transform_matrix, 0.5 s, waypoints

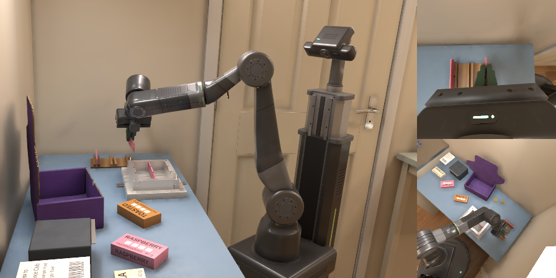R 312 -485 91, -23 -50 -83, -91 42 0, 3. Base. Camera 1125 685 487, -69 -67 -26, -71 70 7
matrix: -0.349 -0.908 -0.232 0.312 -0.757 0.419 -0.500 -0.485 0.552 0.001 -0.834 0.091; gripper: 0.003
base: 0.000 0.000 0.000

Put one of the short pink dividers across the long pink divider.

matrix: 0.077 -0.996 0.051 0.332 -0.832 -0.092 -0.546 -0.403 0.549 0.000 -0.836 0.101; gripper: 0.000
